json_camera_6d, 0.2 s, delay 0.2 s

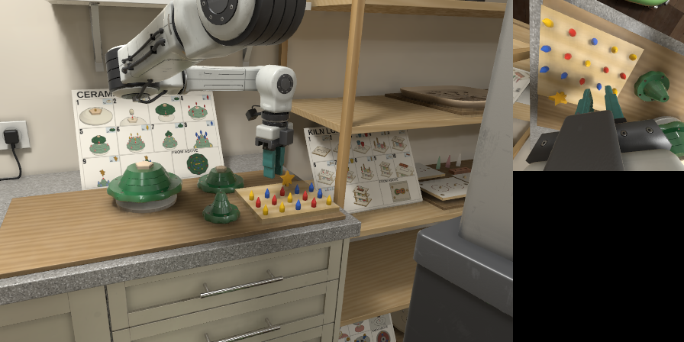R 43 0 1033, -2 94 33, -61 25 -75, 25. Base. Camera 450, 2 -94 -34
{"arm": {"position": [0.043, 0.000, 1.033], "rotation": [0.793, 0.220, -0.568, -0.609, 0.250, -0.753], "gripper": 0.025}, "base": [0.000, 0.000, 0.000]}

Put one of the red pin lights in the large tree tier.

{"arm": {"position": [0.125, 0.022, 1.037], "rotation": [0.771, 0.232, -0.593, -0.636, 0.244, -0.732], "gripper": 0.025}, "base": [0.000, 0.000, 0.000]}
